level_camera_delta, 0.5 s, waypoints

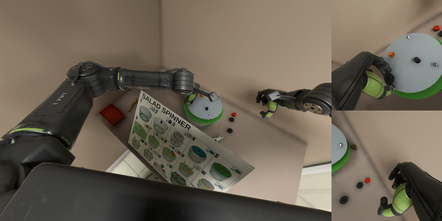R 407 439 304, 0 100 0, 15 0 99, 30, tips 16 16 107, 16 77 108, 6 44 75, -10 40 66, -21 40 59. L 118 463 367, 0 100 0, -51 0 -86, 31, tips 15 -24 124, 24 -70 125, 7 -70 125, -10 -40 66, -22 -39 60. Base. Head 9 56. Camera 604, 0 83 56, 100 0 0

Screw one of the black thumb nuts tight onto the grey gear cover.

R500500500500500500499t501501500i500500500m500500500r500500500l500500500 L500500500500387500501t500500500i500500500m500500500l500500500 B500500500
